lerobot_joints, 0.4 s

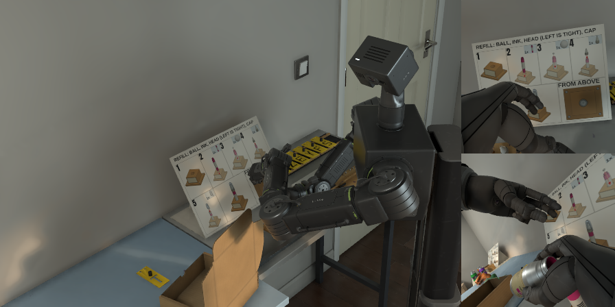R joints -24 64 -31 107 54 39 62, 378 -244 112, 44 88 -17, 89 -40 22, 33, tips 12 16 104, 17 62 105, 3 62 105, -10 56 102, -23 57 92. L joints 64 -11 -89 83 33 -55 89, 397 -307 183, -21 -48 -85, -92 40 0, 43, tips 12 -12 105, 20 -67 105, 5 -67 105, -8 -34 55, -18 -33 50. Torso joints 855. Base. Camera 313 1411 1245, 10 -87 -49, -100 -8 -6
{"right_j1.pos": -23.8, "right_j2.pos": 63.6, "right_j3.pos": -30.8, "right_j4.pos": 107.0, "right_j5.pos": 54.5, "right_j6.pos": 38.6, "right_j7.pos": 61.5, "right_grip.pos": 41, "right_thumb_x.pos": 12.3, "right_thumb_y.pos": 16.0, "right_thumb_z.pos": 104.2, "right_index_x.pos": 16.9, "right_index_y.pos": 61.5, "right_index_z.pos": 105.3, "right_middle_x.pos": 3.3, "right_middle_y.pos": 61.7, "right_middle_z.pos": 105.3, "right_ring_x.pos": -10.2, "right_ring_y.pos": 55.5, "right_ring_z.pos": 102.4, "right_little_x.pos": -23.3, "right_little_y.pos": 57.1, "right_little_z.pos": 91.9, "left_j1.pos": 63.9, "left_j2.pos": -11.3, "left_j3.pos": -88.5, "left_j4.pos": 82.6, "left_j5.pos": 33.3, "left_j6.pos": -55.0, "left_j7.pos": 89.0, "left_grip.pos": 54, "left_thumb_x.pos": 12.3, "left_thumb_y.pos": -11.5, "left_thumb_z.pos": 104.5, "left_index_x.pos": 20.3, "left_index_y.pos": -67.4, "left_index_z.pos": 105.4, "left_middle_x.pos": 5.3, "left_middle_y.pos": -67.2, "left_middle_z.pos": 105.4, "left_ring_x.pos": -8.0, "left_ring_y.pos": -34.2, "left_ring_z.pos": 55.5, "left_little_x.pos": -17.6, "left_little_y.pos": -33.2, "left_little_z.pos": 50.2, "t1.pos": 854.6, "forward.pos": 0.0, "left.pos": 0.0, "turn_left.pos": 0.0}

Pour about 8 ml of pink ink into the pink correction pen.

{"right_j1.pos": -23.8, "right_j2.pos": 63.6, "right_j3.pos": -30.8, "right_j4.pos": 107.0, "right_j5.pos": 54.5, "right_j6.pos": 38.6, "right_j7.pos": 61.5, "right_grip.pos": 22, "right_thumb_x.pos": 13.9, "right_thumb_y.pos": 34.9, "right_thumb_z.pos": 99.6, "right_index_x.pos": 17.1, "right_index_y.pos": 50.7, "right_index_z.pos": 103.4, "right_middle_x.pos": 3.8, "right_middle_y.pos": 54.7, "right_middle_z.pos": 103.5, "right_ring_x.pos": -10.2, "right_ring_y.pos": 55.5, "right_ring_z.pos": 102.4, "right_little_x.pos": -23.3, "right_little_y.pos": 57.3, "right_little_z.pos": 91.8, "left_j1.pos": 63.9, "left_j2.pos": -11.2, "left_j3.pos": -88.5, "left_j4.pos": 82.6, "left_j5.pos": 33.3, "left_j6.pos": -55.0, "left_j7.pos": 89.0, "left_grip.pos": 54, "left_thumb_x.pos": 12.4, "left_thumb_y.pos": -11.3, "left_thumb_z.pos": 104.5, "left_index_x.pos": 20.2, "left_index_y.pos": -67.6, "left_index_z.pos": 105.4, "left_middle_x.pos": 5.3, "left_middle_y.pos": -67.2, "left_middle_z.pos": 105.4, "left_ring_x.pos": -8.0, "left_ring_y.pos": -34.2, "left_ring_z.pos": 55.4, "left_little_x.pos": -17.4, "left_little_y.pos": -33.2, "left_little_z.pos": 50.3, "t1.pos": 854.6, "forward.pos": 0.0, "left.pos": 0.0, "turn_left.pos": 0.0}
